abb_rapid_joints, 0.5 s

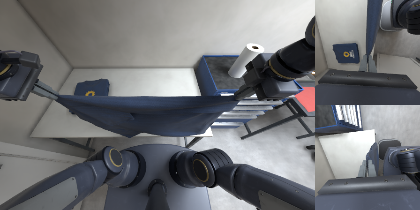R joints -13 -23 6 98 -20 100 -78, 256 -274 1312, 19 0 -98, -98 0 -19, 5. L joints 28 -25 13 93 -10 95 -110, 257 350 1311, 19 0 -98, -98 0 -19, 4. Torso joints 587. Base. Head 0 57. Camera 40 0 1587, 54 0 -84, 0 -100 0
T_ROB_R: MoveAbsJ [-12.7,-23.4,5.8,97.7,-20.2,100.2,-78.4], vmax, fine, tool0;
T_ROB_R: g_MoveTo 5.2;
T_ROB_L: MoveAbsJ [28.1,-25.1,12.6,93.2,-10.4,94.9,-110.5], vmax, fine, tool0;
T_ROB_L: g_MoveTo 3.8;
Set_torso [587.3];
Set_base [0.0,0.0,0.0];
Set_head [0.0,57.3];

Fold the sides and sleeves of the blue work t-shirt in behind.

T_ROB_R: MoveAbsJ [-12.6,-28.1,2.4,111.5,-20.6,91.3,-78.4], vmax, fine, tool0;
T_ROB_R: g_MoveTo 4.4;
T_ROB_L: MoveAbsJ [28.6,-28.7,8.5,106.6,-10.6,84.9,-113.1], vmax, fine, tool0;
T_ROB_L: g_MoveTo 0.7;
